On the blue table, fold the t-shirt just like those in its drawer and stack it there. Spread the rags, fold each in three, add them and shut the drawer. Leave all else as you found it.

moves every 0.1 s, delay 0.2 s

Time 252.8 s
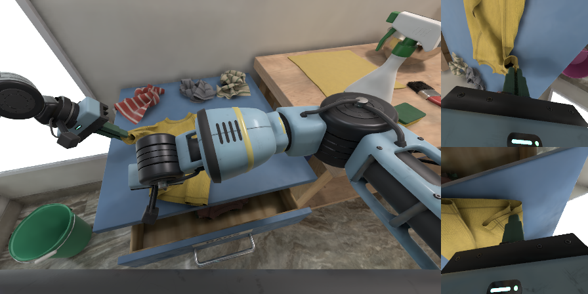C551 R463611305466591524408472473000e558552300 L438594335543585532416550479004e369548255 E500552

R500500500
hold
hold
hold
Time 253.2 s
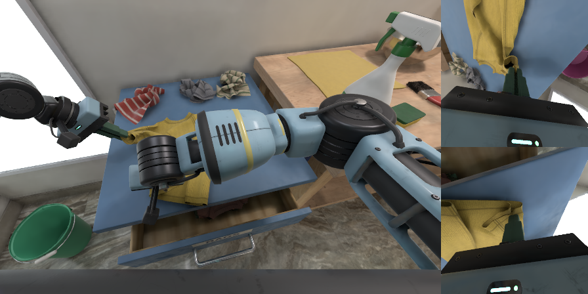C551 R463611305465591524408472473000e558553301 L438594335543585532416550479004e369548255 E500552

hold
hold
R502501498 L500500500500500501500
R504501495 L501500501
R507501492 L503499501499500502500
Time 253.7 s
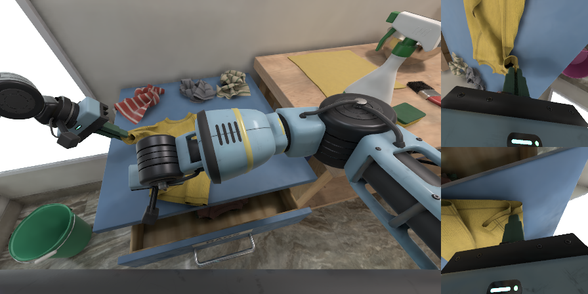C551 R464611304466591524408472473000e559553301 L438594335542585532416550479004e369548255 E500552

R508501490 L503499501499500503500
R508501489 L503499501499500504500
R507501488501500499500 L503500500499500503500
R507501488 L503500500500500503500
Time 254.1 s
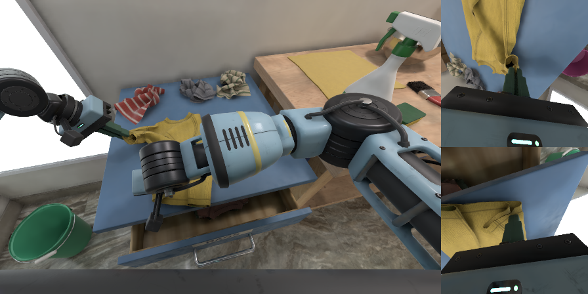C551 R467611301465591525408472473000e561553301 L439593335539587531414546478004e370548258 E500552

R507501488 L503499500500500503500
R507501488 L504499500499500503500
R507501488 L504499500499500503500
R506501487 L504499500499500503500
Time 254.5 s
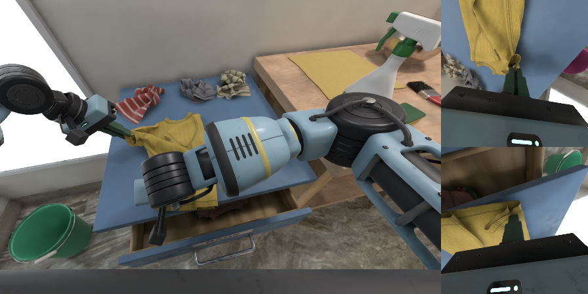C551 R469611296466591526408473473000e562552301 L440593335535588530412543478004e371547259 E500552

R505501487 L503499500499500503500
R504501490 L503499500
R503501493 L502499500500500502500
R502501496
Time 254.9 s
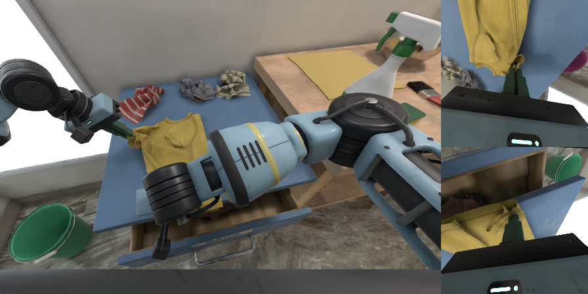C551 R472611291466591526408473473000e563553301 L442592335532590529410539478004e373547262 E500552

hold
R500501499
hold
hold
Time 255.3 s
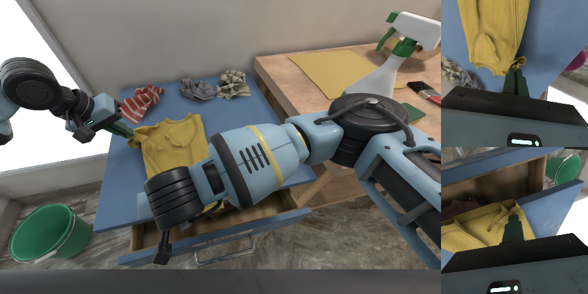C551 R472611290466591526408473473000e563553301 L442592335530591529410537478004e373547263 E500552

hold
L504498501499500503500
L509496503498500506500
L513494505497500510500
L515493505497500512500
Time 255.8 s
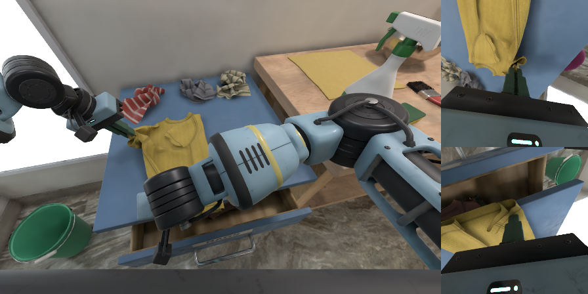C551 R472611290466591526408473473000e563553301 L444592336528592528409535478004e374547264 E500552

L517493505497500513500
L518495506497500514500
L518498506496500514500
L518500506497500514500
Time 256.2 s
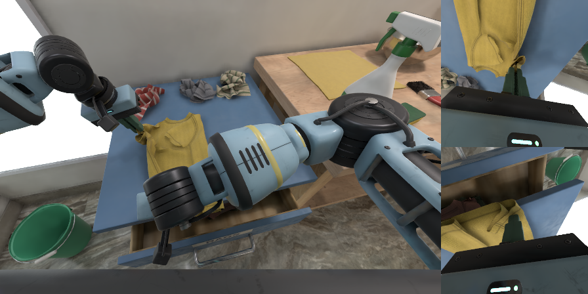C551 R472611290466591526408473473000e563553301 L450589338511596524404517476003e382544275 E500552

L517503506497500513500e531490524
L518504506497500513500
L518506506497500513500
L518508505497500513500
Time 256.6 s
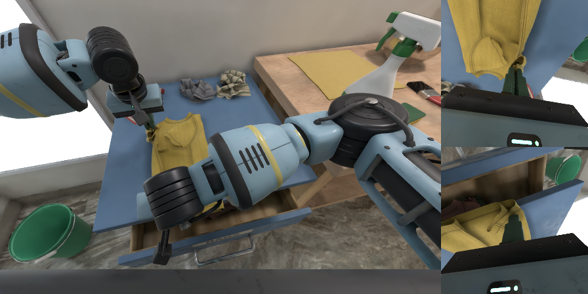C551 R472611290466591526408473473000e563553301 L459590341489598519403494476003e400539289 E500552

L516508505497500513500
L516508505497500514500
L515509505497500513500
L515510505497500512500
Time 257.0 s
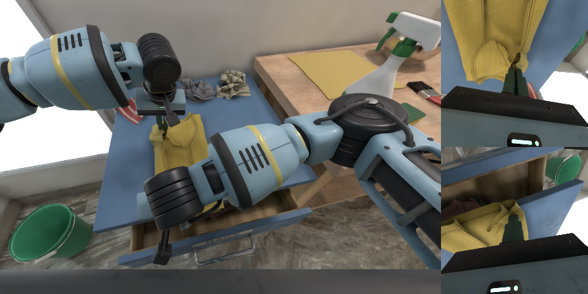C551 R472611290466591526408473473000e563553301 L465593343473595515406476476003e411539295 E500552

L514512504497500511500e536498509
L514514504497501511500e537495507
L513514504497501512500e538499505
L512515504497500511500e538506504
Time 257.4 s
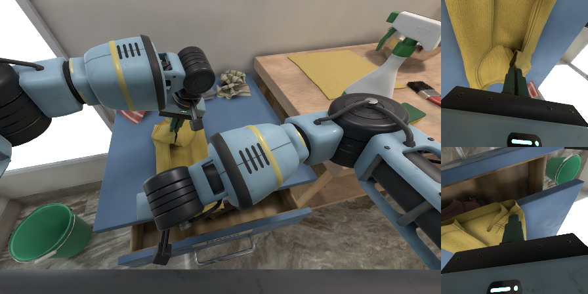C551 R472611290466591526408473473000e563553301 L472598345454588510412457478003e432538301 E500552

L510513503498500509500e531508502
L507509502499500506500e521503500
L503504501500500503500
hold
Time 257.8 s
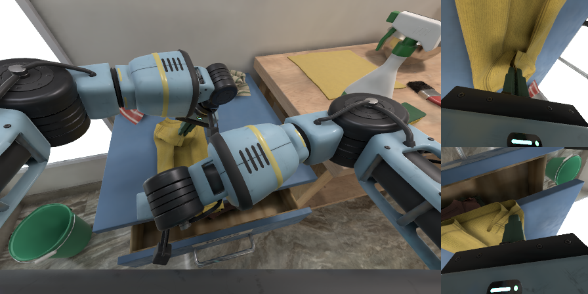C551 R472611290466591525408473473000e563553301 L476603346442582507419445480003e445541302 E500552

hold
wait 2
L501502502500500501500
L502503504499500502500
L503504505499500503500
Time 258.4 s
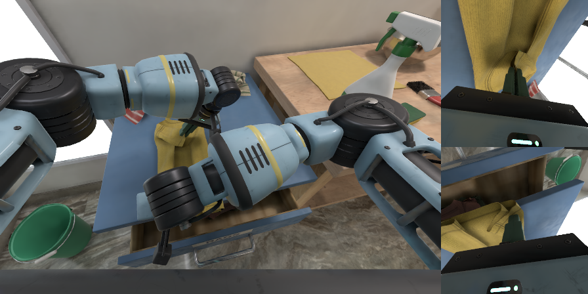C551 R472611290466591525408473473000e563553301 L476604347442581507420444480003e446540302 E500552

L502504505499500503500
L502504504499501503500
L502503504500501503500
L502501502500500502500
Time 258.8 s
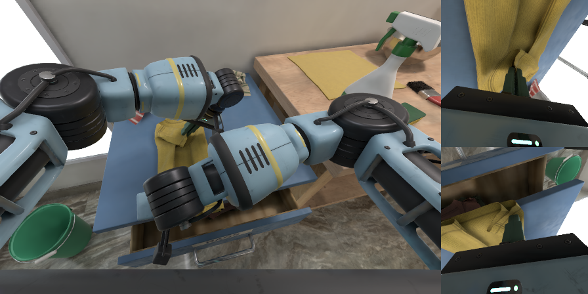C551 R472611290466591525408473473000e563553301 L477605348439579506422441480003e450542302 E500552

hold
L500500501
hold
hold
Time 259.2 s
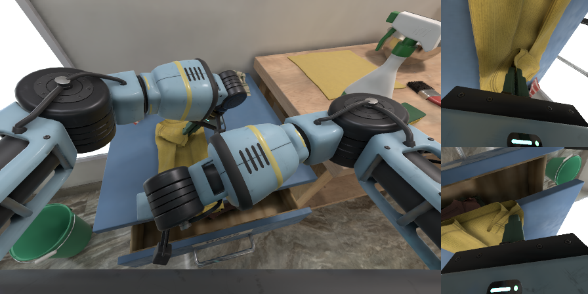C551 R472611290466591525408473473000e563553301 L478606349437577505423438481003e453544302 E500552

hold
L500500500500500500512
hold
hold
hold
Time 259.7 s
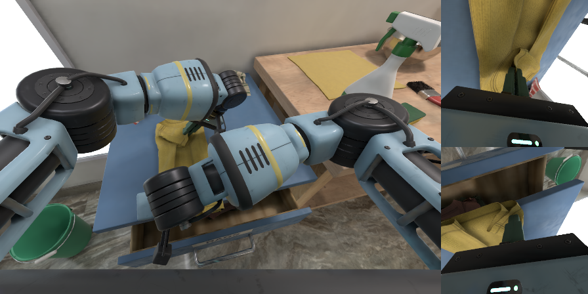C551 R472611290466591525408473473000e563553301 L478606350437577506423439481012e454544302 E500552

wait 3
L503500502
L507499504
L510497505
L509495506
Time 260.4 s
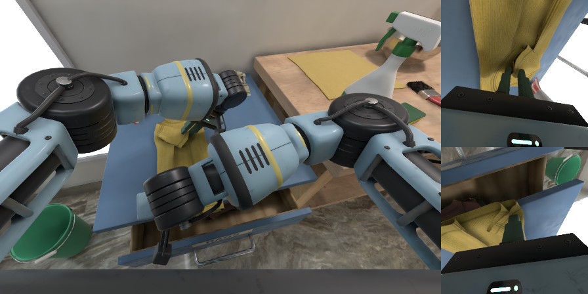C551 R472611290466591525408473473000e563553301 L479606350437577506423439481015e456544301 E500552

L507493504501500497500
L504492502502500493500
L503489501502500491500
L502487500502500491500
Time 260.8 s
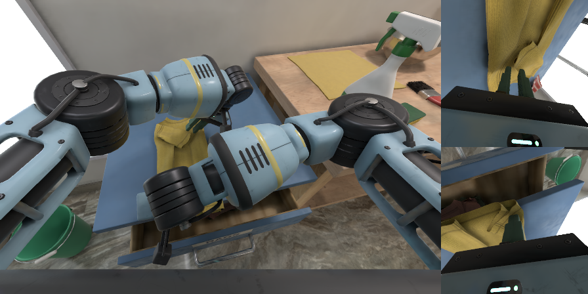C551 R472611290466591525408473473000e563553301 L482604352438578506423440481015e458544301 E500552

L503488500502500492500
L502491499501500494500
L501495500501500497500
hold
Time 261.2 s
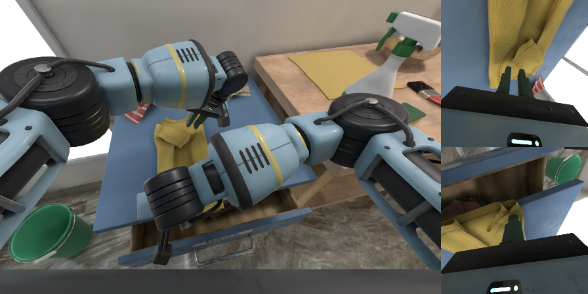C551 R472611290466591525408473473000e563553301 L484598352449586509415452479015e450539302 E500552

hold
R501492500499502500500 L497496498501500496500
R503483500498506501500 L494492496503500492500e473490500
R505474501498509502500 L491487495505501488500e461485498
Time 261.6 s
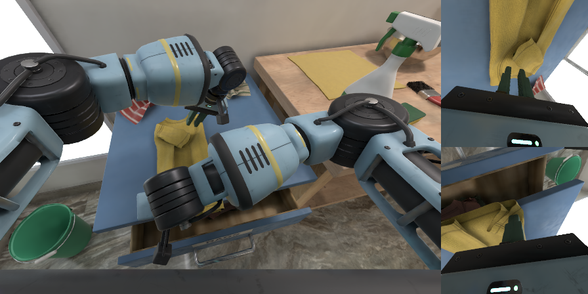C551 R472611290466591525408473473000e563553301 L484598352451586509414453479015e449539302 E500552

R507472502498512502510 L490486493505502486500
R510476503499514502506 L489488492504506489500
R512484504499514503508 L488493491503511494500
R516488504499514504500 L488493490503515497500
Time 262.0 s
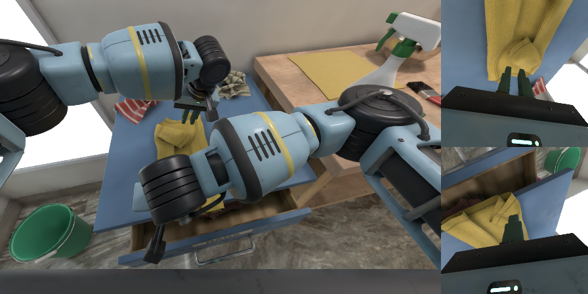C551 R474602290467591527406470485000e565549302 L480593350465592516408469478015e434534301 E500552

R520490505499515504507 L487494489502517498500
R522491506499515504500 L487495487502518499500
R524492507499515504503 L488495487502517499500
R527494507499515504500 L490495486502517499500
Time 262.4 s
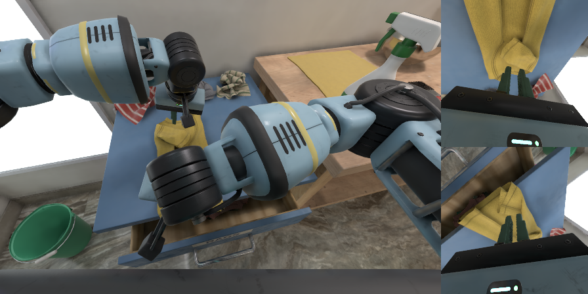C551 R481596292469589533406465506010e570547302 L475590346476593526403476496015e419532298 E500552

R528494507499515504504 L490496486502517499500e474496488
R528495508499515504500 L491497486502517499500e475496487
R527496508500515504503 L493498486502517499500e477498487
R526496508500515504500 L496498488502518499500
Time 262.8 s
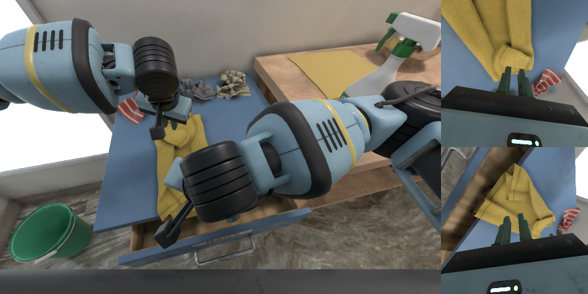C551 R494592295472588539414459530017e583548301 L470588339486593535406477524015e405530291 E500552

R525497509499515504503 L497499489502517500504
R524498509499513505500 L498499490503516502500
R523498509500512506503 L499500491504516504503
R522498509500512506500 L500500491505516505500
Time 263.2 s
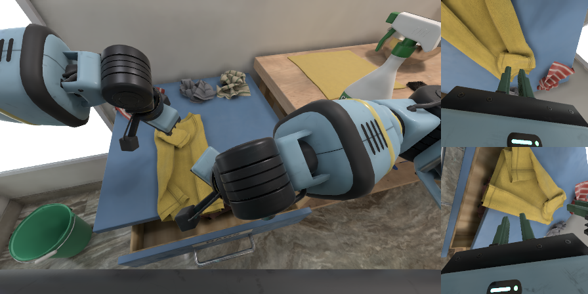C551 R504591299475587543424455546023e590549299 L468587334495591540413476544019e398531288 E500552

R521498509500512507503 L500500491505516505503
R521498509501512507500 L500499491506516505500
R522499509501512507503 L501499491506516506504
R522499509500512507500 L501500490505515506500e495496495
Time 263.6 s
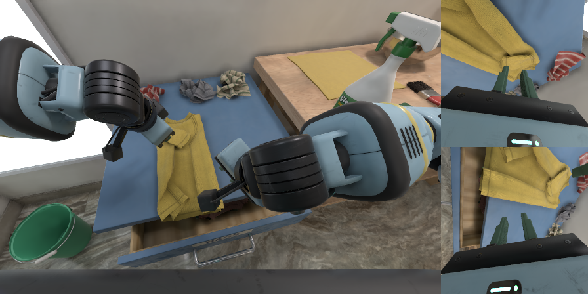C551 R513590302475584548438448559029e601551295 L468587330500588547428467561025e394531285 E500552

R521498509500511507503 L502501490505515506503e494495495
R521498509500511507500 L502500490505516505500
R521498509501512507503 L503500491506516505504
R521500509500512507500 L503501491506515506500
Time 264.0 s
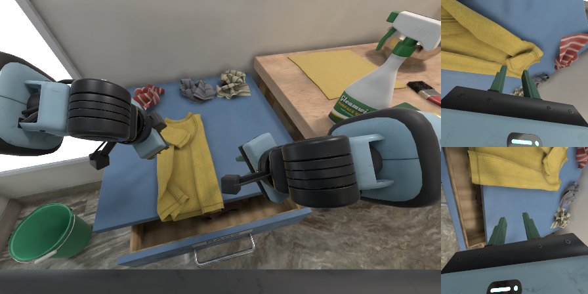C551 R523589307475581553457441569035e614554288 L469587325505584555450455574032e390529282 E500552

R521499510500512507503e520500485 L504501490505515506503
R521499511500512507500 L504501490505516505500
R521499511501512507503 L504502490506516505504
R520499510501511507500 L505503490506516506500
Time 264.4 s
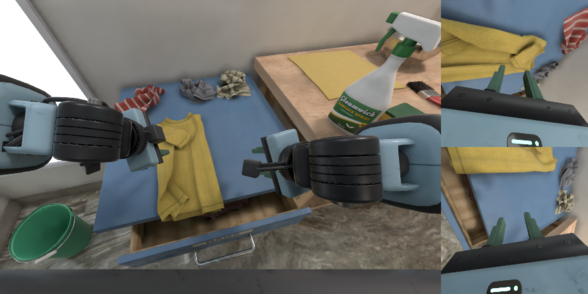C551 R533589311476578558476438575041e623555282 L470587321511580560472445579039e388530280 E500552

R520499510500511506500 L506503490505515506500
R516500508500509505500 L505502492504512504500
R511500506500506504500 L504501495503508503500
R505500503500503502500 L502501497501504501500
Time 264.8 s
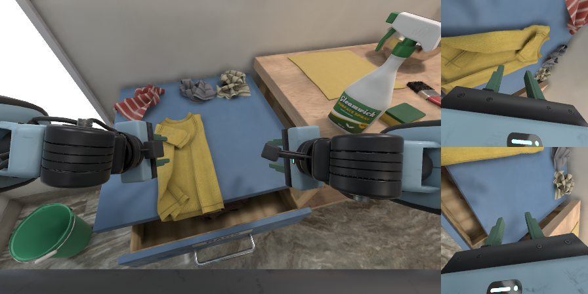C551 R540588315478576561493436577044e628556277 L472588318518576562493438578043e387531279 E500552

hold
R500500500 L499500500500500500500
Le501497500
L500500500
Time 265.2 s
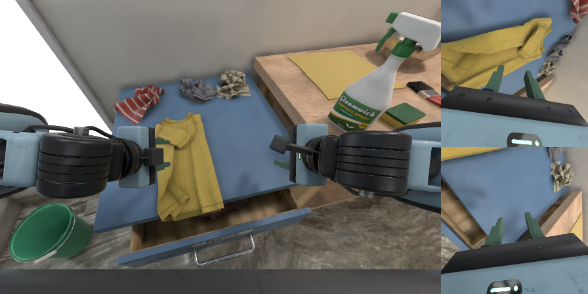C551 R543588316479575563500436577044e631556274 L473588316521575563500436577043e386531278 E500552

hold
B499500501
B492497511
B478492527
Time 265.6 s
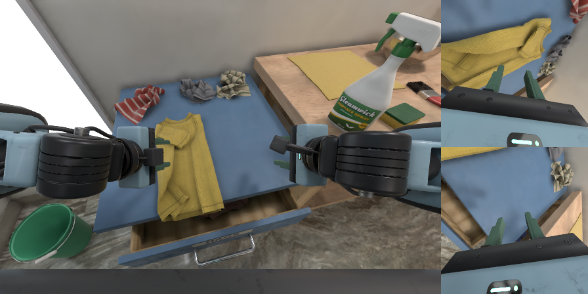C551 R543588316479575563500436577044e631556274 L473588316521575563500436577043e386531278 E500552

B464486545
B454483556
B452482559
B456483554
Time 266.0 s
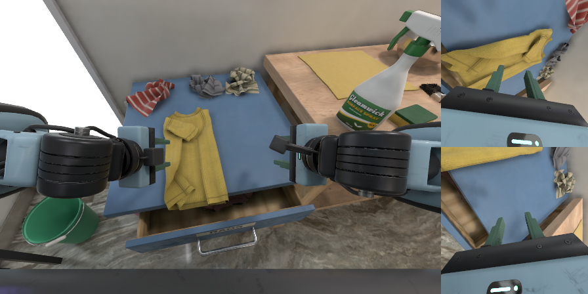C551 R543589316479575562500436577044e631556273 L473589316521575563500436577043e387531277 E500552

B467487542
B482493524
hold
hold
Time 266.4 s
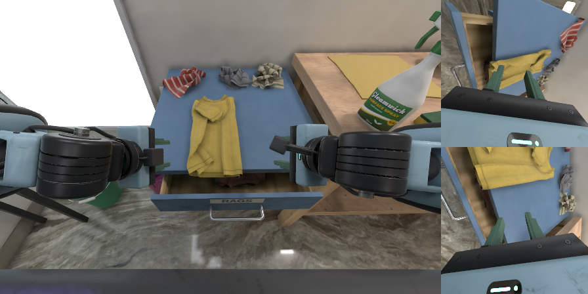C551 R543588316479575563500436577044e630557275 L473588316521575563500435576043e386531278 E500552

hold
hold
hold
hold
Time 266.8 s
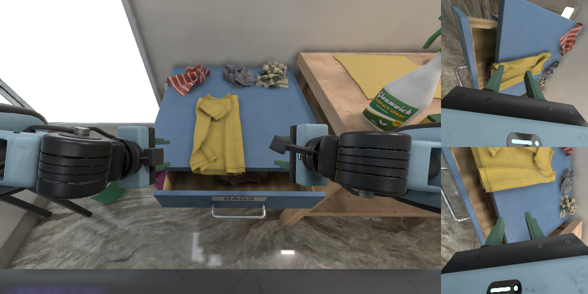C551 R543588316479575563500436577044e631556274 L473589316521575563500436577043e386531278 E500552

hold
R500501500 L506500504501500500500
R500502500 L512501508502500500500
R499504500 L518503513503500500500
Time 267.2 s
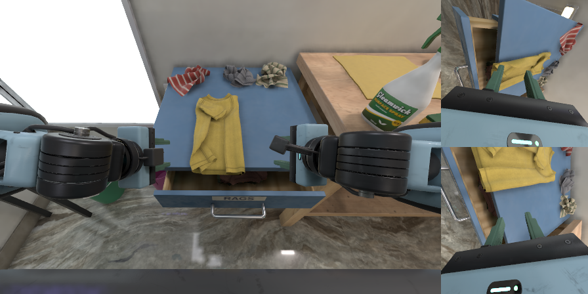C551 R543588316479575563500436577044e631556274 L473588316521575563500436577043e387531279 E500552

R498506500501500500500 L521504516504500500500
R498507500 L522506516504500500500
R498508500 L521508515504500500500
R497509500 L520509515505500500500
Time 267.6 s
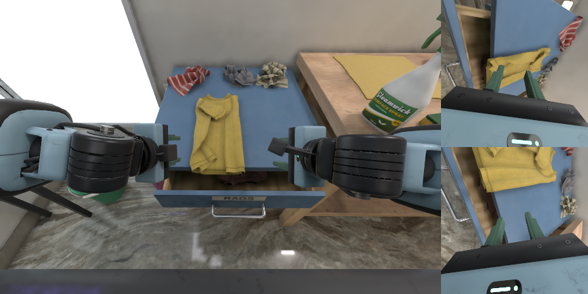C551 R543591316479575563500435576044e630558274 L481590322521572566500432573043e396533286 E500552

R496510500501500500500 L520510514505500500500e521508514
R496510500 L519511513504500500500e523506513
R496510500501500500500 L519512513504500500500
R495513500502500500500 L518515511
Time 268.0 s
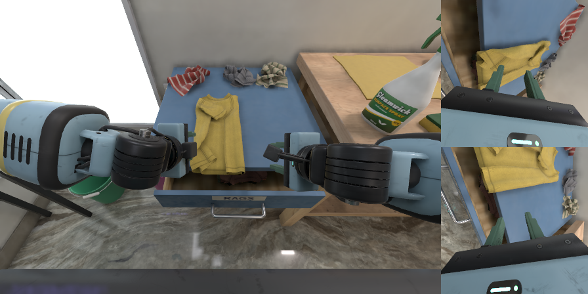C551 R542594316479574564500435576044e629560274 L489594328521568570500428569043e403536291 E500552

R494513500503500500500 L516516510
R494511499502500500500 L512514508
R496508500 L508511505
R498504500501500500500 L504506502
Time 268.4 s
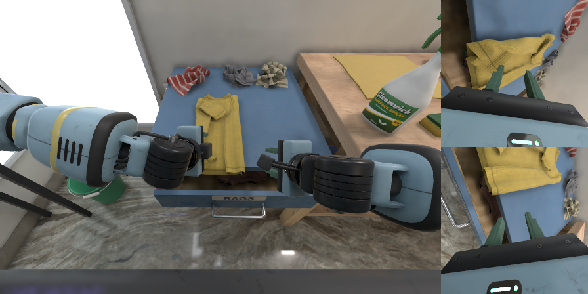C551 R539599316479572566500433574044e627564275 L497599333521565573500426567043e412540296 E500552

hold
hold
R500500500
hold
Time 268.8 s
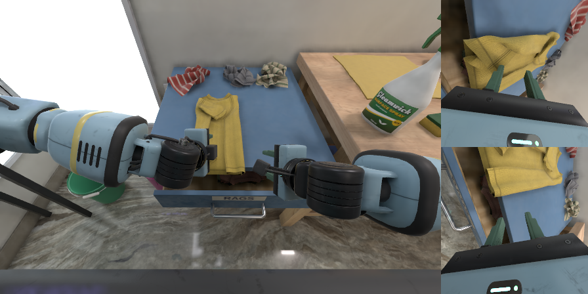C551 R538601316479571567500432573044e626566275 L499602334521565573500426567043e414543297 E500552

L500501500
L500503500
L500505500
L500505500
L500505500
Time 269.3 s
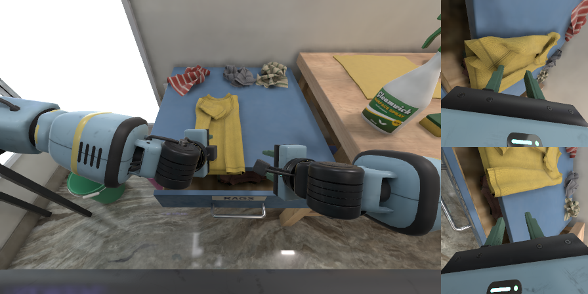C551 R538601316479571567500432573044e626566275 L499603334521565573500426567043e414543297 E500552

L500505500
L500505500
L500505500
L500506500
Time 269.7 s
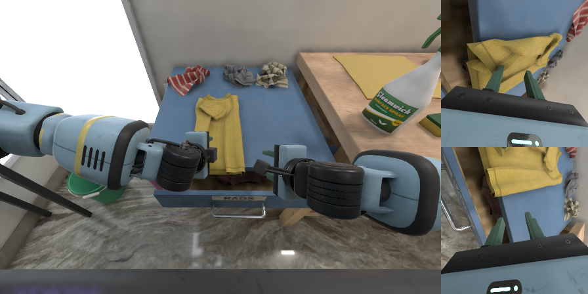C551 R538601316479571567500432573044e626566275 L499605334521565573500426567043e415545297 E500552

L500500500500500500503
L500499501499500500503
hold
L500501500500500500500
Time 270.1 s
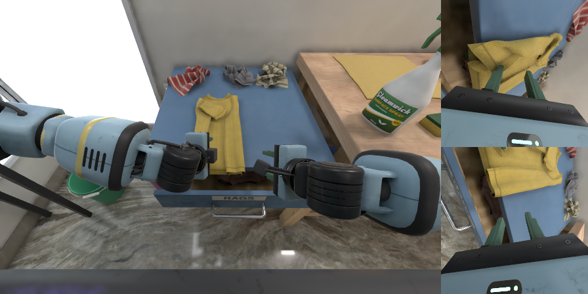C551 R538601316479571567500432573044e626566275 L499605334521565573500425567045e415545297 E500552

hold
hold
L501500499
L501499497
L502499495
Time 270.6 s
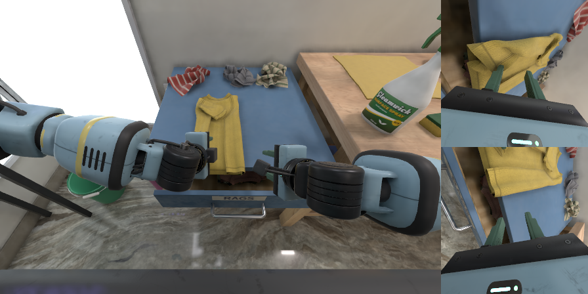C551 R538601316479571567500432573044e626566275 L499605334521565573500426567045e415545297 E500552

L502499494
L503500494
L503500493
L503500493
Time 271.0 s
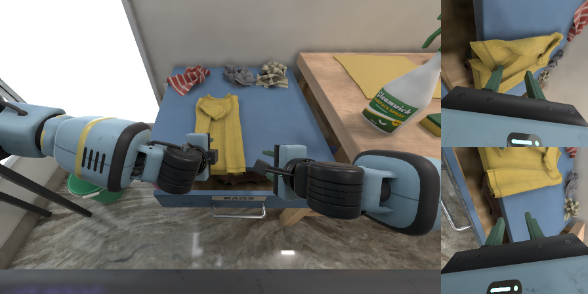C551 R538601316479571567500432573044e626566275 L500605332521565573500426567045e415545297 E500552

L502500493
L502500493
L502500493
L502500493
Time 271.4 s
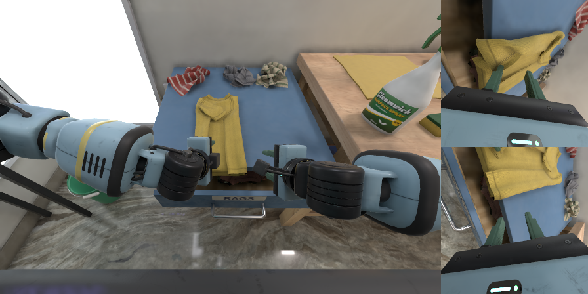C551 R538601316479571567500432573044e626566275 L501605329521565573500426567045e416546297 E500552

L502500494
L502501495
L501501496
hold
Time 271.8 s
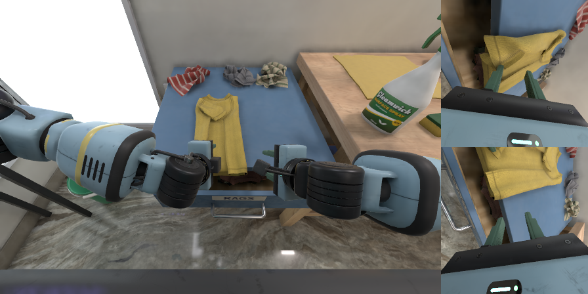C551 R538601316479571567500432573044e626566275 L502605326521565573500426567045e417547298 E500552

hold
hold
hold
R498503499501500500500 L499498497500501500500
R496505497 L498495493500501499500
